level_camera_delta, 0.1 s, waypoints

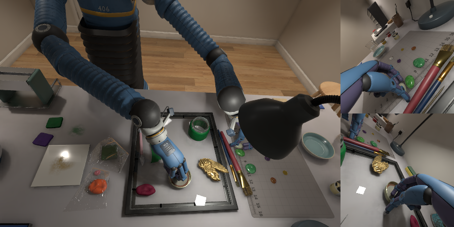R 50 585 230, 7 99 -7, 68 -10 -73, 28, tips 15 20 144, 24 63 142, 6 63 142, -8 32 71. L 320 591 336, -1 99 -10, -99 0 11, 36, tips 15 -16 144, 24 -67 143, 6 -67 142, -8 -31 71. Camera 1358, 6 77 63, 100 -7 0

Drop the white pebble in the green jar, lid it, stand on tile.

R499501500500499500499t500501500i500497500m500499500r500500500 L500500500500500500498t499498500i500503500m500501501r500500500
